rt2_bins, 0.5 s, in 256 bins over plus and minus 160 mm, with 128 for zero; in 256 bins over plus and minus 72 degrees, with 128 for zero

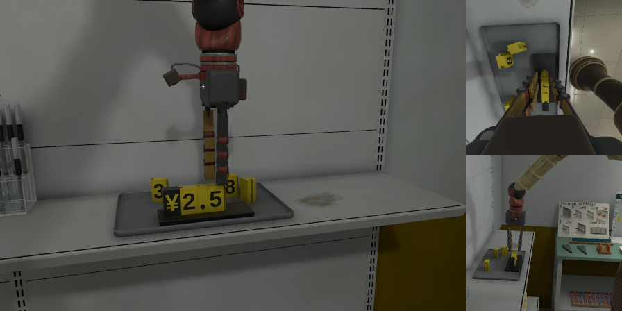R 653 -286 90, 2 1 -100, -99 -10 -2, 30. Base. Camera 3 -209 255, 97 -15 -21, -16 -99 -1

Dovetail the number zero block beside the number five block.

0 147 113 131 127 129 183 192 128 128 128
